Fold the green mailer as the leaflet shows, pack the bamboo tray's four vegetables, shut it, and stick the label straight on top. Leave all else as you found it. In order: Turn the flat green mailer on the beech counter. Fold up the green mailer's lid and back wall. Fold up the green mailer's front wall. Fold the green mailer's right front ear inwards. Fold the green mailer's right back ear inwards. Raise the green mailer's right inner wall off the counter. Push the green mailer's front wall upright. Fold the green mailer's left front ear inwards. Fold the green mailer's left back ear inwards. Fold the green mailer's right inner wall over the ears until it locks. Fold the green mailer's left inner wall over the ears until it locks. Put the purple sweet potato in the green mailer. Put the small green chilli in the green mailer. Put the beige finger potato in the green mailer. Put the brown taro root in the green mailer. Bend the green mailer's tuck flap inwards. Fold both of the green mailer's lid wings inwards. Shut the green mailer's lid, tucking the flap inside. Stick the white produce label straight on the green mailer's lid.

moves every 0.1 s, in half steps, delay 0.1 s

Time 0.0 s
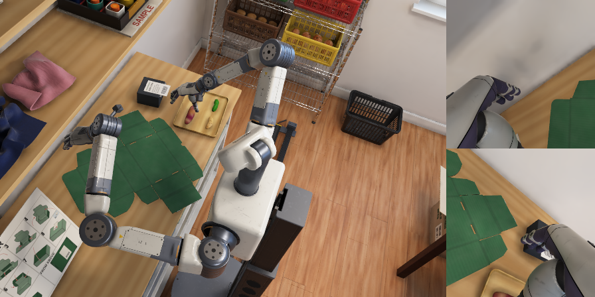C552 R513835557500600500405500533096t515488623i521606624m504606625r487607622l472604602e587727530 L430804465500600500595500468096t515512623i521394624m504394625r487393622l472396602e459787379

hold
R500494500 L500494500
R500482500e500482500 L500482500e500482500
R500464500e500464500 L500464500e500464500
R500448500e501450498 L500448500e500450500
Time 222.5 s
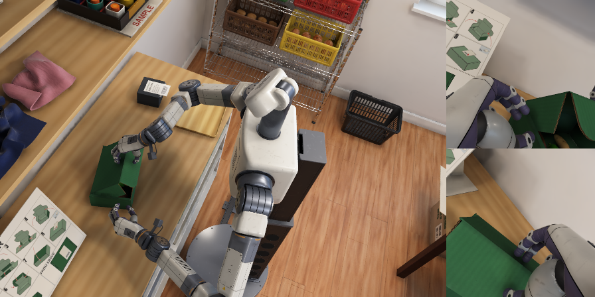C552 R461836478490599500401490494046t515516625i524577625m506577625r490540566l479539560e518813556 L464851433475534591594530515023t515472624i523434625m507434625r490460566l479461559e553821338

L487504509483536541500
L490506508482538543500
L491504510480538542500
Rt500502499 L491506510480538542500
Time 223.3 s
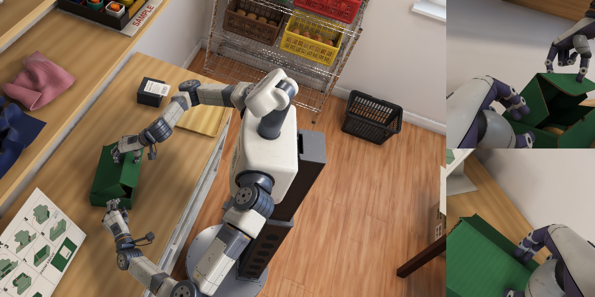C552 R461837478490599500401490494046t515516624i524577625m506577625r490540566l479539560e518813556 L461854437496549587558572462023t515472624i523434625m507434625r490460566l479461559e527807342

Rt500502500 L489506511482536543500
L491506512480536542500
L491506512480538542500
L490506514480538542500
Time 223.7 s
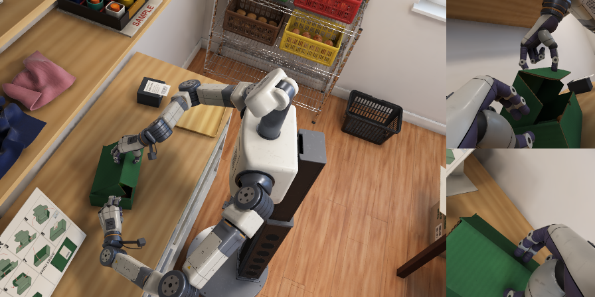C552 R461837478490599500401490494046t515516624i524577625m506577625r490540566l479539560e518813556 L459855439501560580524578442023t515472624i523434625m507434625r490460566l479461559e518805348

L492516521485528531500
Rt500502501i500500501 L497524528491516518500
L500532523
L499534512499502502500
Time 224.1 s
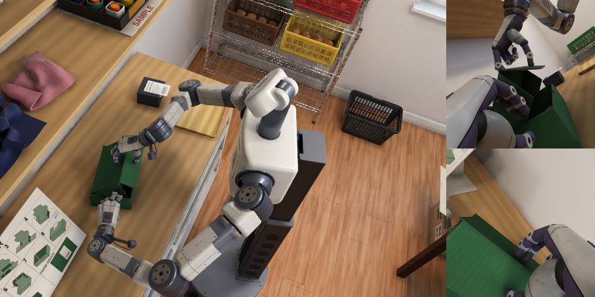C552 R461837478490599500401490494046t515516624i524578626m506577625r490540566l479539560e518813556 L458859443502567574499574433023t515472624i523434625m507434625r490460566l479461559e512805354

L499528504
L499516502
Ri500499499 Lm499503500
hold
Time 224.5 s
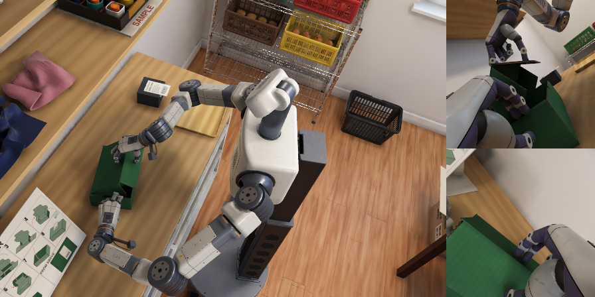C552 R462836478490599500401490494045t514517625i524578626m506577625r490540566l479539560e518813556 L458861443502566575498575434025t515472624i523433626m507432625r490460566l479461559e512807356

Rt501500499 Li501502500m499504500
R498506501499500504500 Lm499505500
R501512502499498520500
R507520506499498535500 Li500502499m500506500
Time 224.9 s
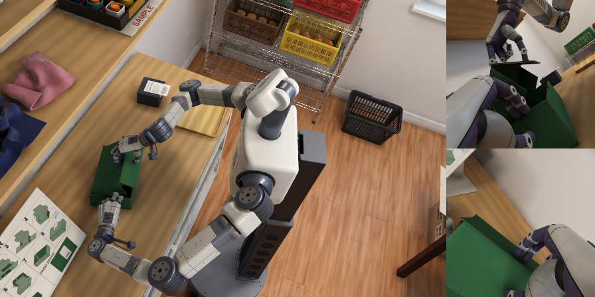C552 R461837478485599499401485494046t514517624i524577625m506577625r490540566l479539560e520814557 L458861443502566575498575434024t515472624i524434626m506432626r490460566l479461559e512807356

R509524506496498545500
R509524506496498546500t501500500 Lm500507499
R507526506498498547500e551530524
R505526505498498547500e549530519 Li499501500
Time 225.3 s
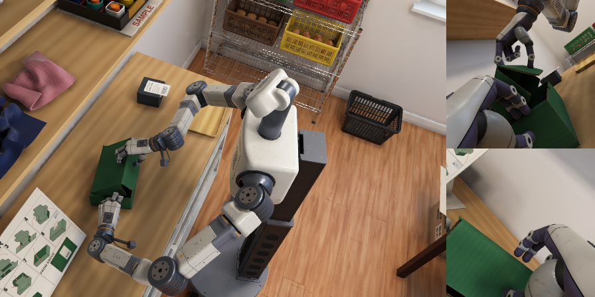C552 R463840478457590497410456493045t517517624i524577625m506577625r490540566l479539560e529820562 L458861443501566575498575434023t515472624i524435625m507433626r490460566l479461559e512807356

R501524502498498547500e546532512 Lm499507499
R499524502496500546500t498500500e546534506
R498524501497500549500t498500501e542532499 Li500500501m500508498
R496526501497500549500 Li500499500m500508498
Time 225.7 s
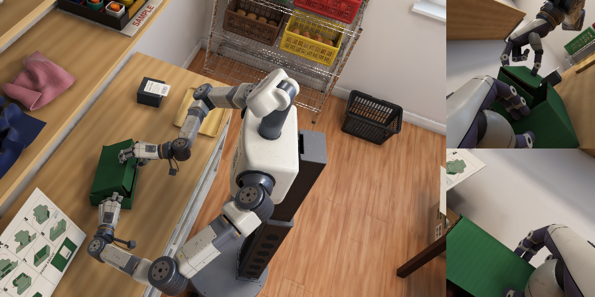C552 R463843479431572495428431495046t515516624i524577625m506577625r490540566l479539560e537826563 L458861443501566575498575434023t515472624i523436625m506433626r490460566l479461559e512807356

R496528501498500547500
R500530500497500541500
R511536499498498524500
R516538500499498504500 Lm499509498
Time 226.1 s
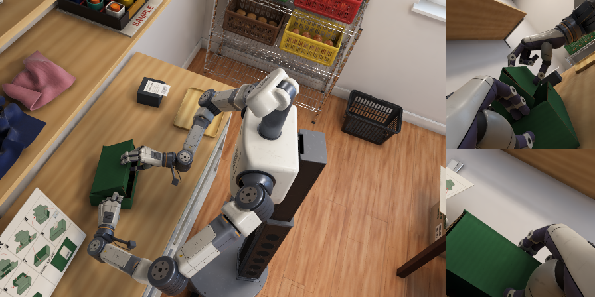C552 R463847479415552494448415496046t514517625i524578625m506578625r490540566l479539560e543831561 L458861443501566575498575434023t515472624i523435625m506433626r490460566l479461559e512807356

R516532500501500480500
R513520499502500469500e498494508
R506510500502500476500e492492506
Rt501503499i500499500m500499500
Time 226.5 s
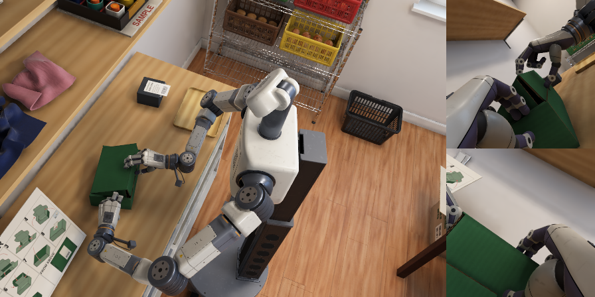C552 R467852479423564494437423495049t515515625i524580625m506579625r490540566l479539560e544831562 L458861443502566575498575434023t515472624i523435625m506434626r490460566l479461559e512807356

Rt501505499i500498500m500498500l500500499
Rt501509499i500495500m500495499r500500497l500500497 Lm500509497
Rt501509499r500500498l501500498
R500506500499500487500t500505499i500496499m500496499r500500498 L499502502
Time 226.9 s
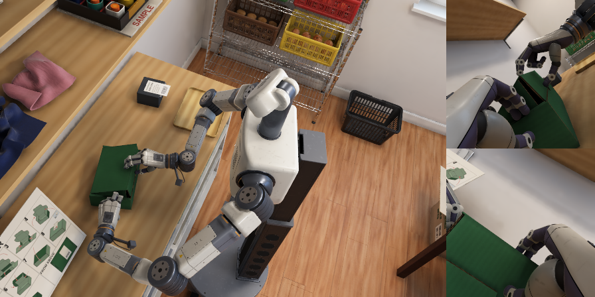C552 R467852479424564494436424495043t516521624i524579626m506578625r490540564l479539558e543831563 L458861443502566575498575434023t515472624i523435625m506434625r490460566l479461559e512807356

R504508501502500469500t500498500i499500500m500500499r500500501l501500501 L500484500
R508508500503500457500t499490501i500503500m500504500r500500502l500500502 L496468484490498499500m500509498
R512508501505500452500t499488501i500504501e474480503 L493452465485500500500m500502500
R512508501503500451500i500503500m500504501e467476499 L491450448481500501500m500494502
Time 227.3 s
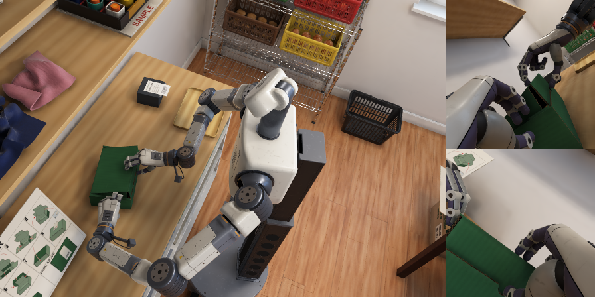C552 R469854479441581496419441494052t515515625i524582626m506581625r490540565l479539559e541829563 L457856440501570571498571430019t515472624i523435625m506443623r490460566l479461559e513802351

R511510499503500451500e466476497 L492454444479500501500m500492502
R509514498503500451500e465480493 L492470459485500500500
R506516500503500451500 L497486481
R504520499504500455500i500499500 L501498496498500499500
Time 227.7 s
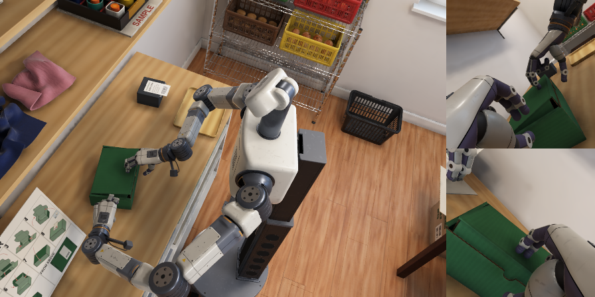C552 R472856479470595498405470493059t515511625i524584625m506586626r490540566l479539559e534824562 L456850432501577564498564424022t515472624i523435625m506435625r490460566l479461559e514794346

R502522499504500464500i500499500m500496500
R502518499502500478500i500499500
Rm500495499
hold
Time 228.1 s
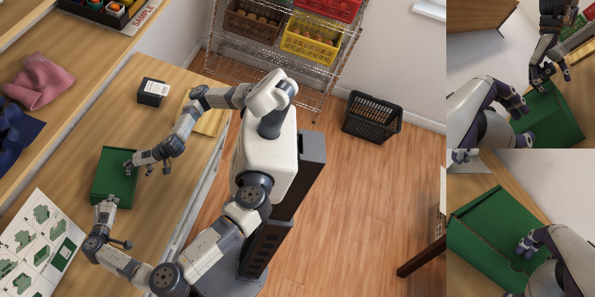C552 R473859479486599499401486492058t515511625i524583625m506585625r490540566l479539559e531823560 L456850432501577564498564423022t515472624i523435625m506435625r490460566l479461559e514793346

Rm501494500
hold
hold
R502476501t500502500i500498500m500495500 L480490511484500500500t500498500i500501500m500501500
R501444502t500512500i500488500m500487500 L461480523467500499500t501495499
